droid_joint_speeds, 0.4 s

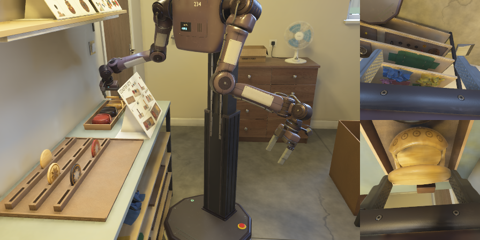R joints -23 29 54 64 -23 -71 -67, 77 -732 100, -37 -30 -88, 62 -79 0, 86. L joints 25 -7 137 94 -50 -103 -123, 86 411 70, 35 -29 -89, 64 77 0, 110. Torso joints 944. Base. Camera 1205 909 696, -68 -63 -37, -67 74 -2

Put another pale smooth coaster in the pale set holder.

[0.01, 0.06, -0.04, -0.16, 0.04, 0.12, -0.02, 0.30, 0.00, 0.00, 0.00, 0.00, 0.00, 0.00, 0.00, 0.00, 0.000, 0.000, 0.000, 0.000]
